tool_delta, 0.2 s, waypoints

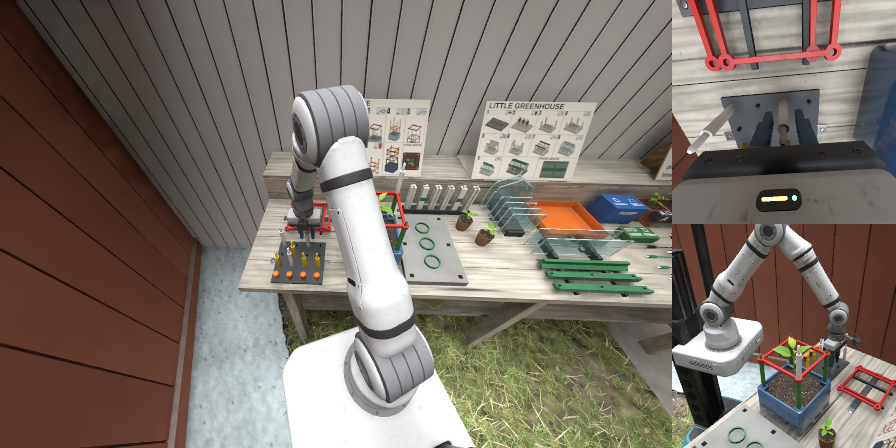R -108 661 538, 0 100 -1, 100 0 -4, 31. Base. Head -18 48. Camera 735, 0 74 67, 100 0 0

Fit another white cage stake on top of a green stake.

R500499504500500501469 B500500500 E505501
